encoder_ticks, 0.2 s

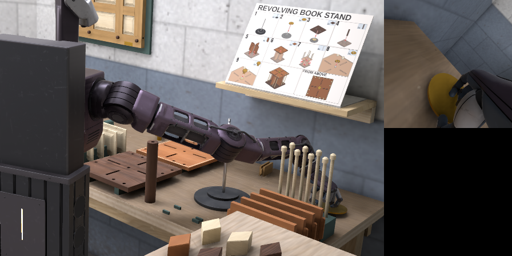R joints 41 59 -18 34 18 -70 72, 384 -704 11, 0 -3 -100, -20 -98 3, 21, tips 14 16 91, 14 62 92, 5 37 56, -8 35 50, -18 34 45. Torso joints 563. Base. Camera -1307 -780 696, 92 28 -27, 31 -95 6
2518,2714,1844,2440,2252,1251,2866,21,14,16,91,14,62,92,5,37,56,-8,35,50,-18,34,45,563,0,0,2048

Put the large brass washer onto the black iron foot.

2427,2760,1870,2608,2293,1174,2872,6,15,31,86,17,47,85,5,38,55,-8,35,50,-18,35,44,563,0,0,2048
